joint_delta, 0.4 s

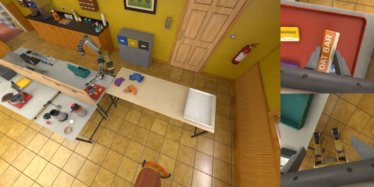R joints 145 23 -111 103 -41 86 -112, 336 -57 302, 0 0 -100, 0 -100 0, 110. L joints 83 90 -87 62 -100 90 -72, 286 702 69, -14 15 -98, 70 71 0, 32. Torso joints 337. Base. Camera -258 1919 1733, -13 -49 -86, -96 28 -1

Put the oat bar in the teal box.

R502500502495502505498500 L512569515795497545600498 T497
